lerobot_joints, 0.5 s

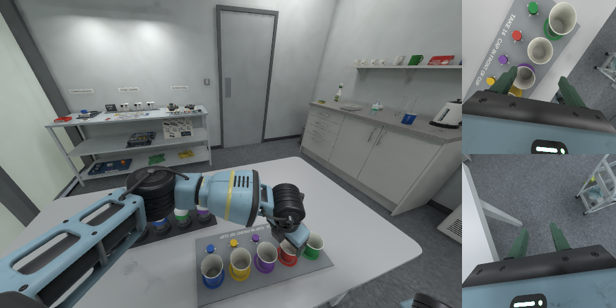R joints 62 66 -73 117 -149 95 125, 398 -440 58, 19 -54 -82, -94 -35 1, 44. L joints 104 6 -95 86 -107 73 43, 500 -73 166, 21 -16 -97, -64 -77 -1, 84. Torso joints 455. Base. Camera 171 23 647, 84 22 -49, 25 -97 0
{"right_j1.pos": 61.6, "right_j2.pos": 65.7, "right_j3.pos": -72.7, "right_j4.pos": 117.1, "right_j5.pos": -149.1, "right_j6.pos": 94.5, "right_j7.pos": 124.9, "right_grip.pos": 40, "left_j1.pos": 103.9, "left_j2.pos": 6.0, "left_j3.pos": -94.9, "left_j4.pos": 86.2, "left_j5.pos": -106.9, "left_j6.pos": 73.0, "left_j7.pos": 42.8, "left_grip.pos": 76, "t1.pos": 455.4, "forward.pos": 0.0, "left.pos": 0.0, "turn_left.pos": 0.0}

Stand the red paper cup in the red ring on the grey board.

{"right_j1.pos": 61.7, "right_j2.pos": 65.8, "right_j3.pos": -72.6, "right_j4.pos": 117.3, "right_j5.pos": -149.0, "right_j6.pos": 94.7, "right_j7.pos": 124.9, "right_grip.pos": 40, "left_j1.pos": 106.2, "left_j2.pos": 8.6, "left_j3.pos": -94.2, "left_j4.pos": 91.9, "left_j5.pos": -105.3, "left_j6.pos": 74.9, "left_j7.pos": 45.6, "left_grip.pos": 76, "t1.pos": 454.7, "forward.pos": -0.1, "left.pos": 0.1, "turn_left.pos": 0.0}
